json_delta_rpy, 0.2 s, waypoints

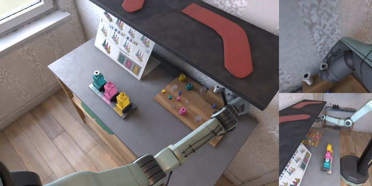R 859 89 117, 41 63 -66, 86 -52 3, 13, tips 19 33 149, 21 77 151, 8 52 89, -13 49 80. Base. Camera 237 -91 888, 30 46 -83, 83 -56 -1

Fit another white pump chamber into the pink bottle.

{"arm": {"position": {"x": 0.1, "y": 0.0, "z": -0.1}, "grip": 0.00, "thumb": {"thumb_x": 0.0, "thumb_y": 4.0, "thumb_z": 0.0}, "index": {"index_x": 1.0, "index_y": -7.0, "index_z": 0.0}, "middle": {"middle_x": -0.4, "middle_y": 0.4, "middle_z": -0.2}, "ring": {"ring_x": 0.0, "ring_y": 0.0, "ring_z": 0.1}}, "base": {"forward": 0.2, "left": 0.0, "turn_left": 0.0}}
